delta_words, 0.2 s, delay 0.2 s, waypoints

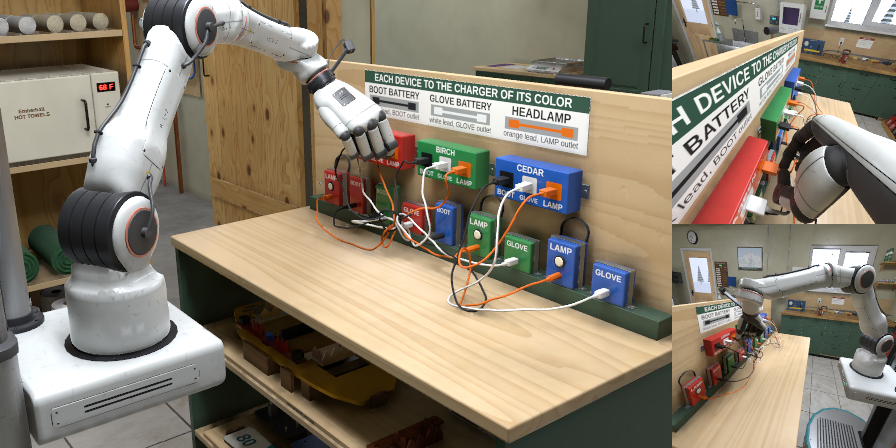R 86 373 1670, 32 89 31, 55 9 -83, 0, tips 24 57 155, 28 76 158, 9 61 102, -14 58 91, -30 56 82. Base. Camera 570, -1 30 95, 100 2 0

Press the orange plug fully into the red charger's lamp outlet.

R right 7 up 1 away 6 tipaway 0t505526485i504474482m500500493r500501494l501502495 B500500500
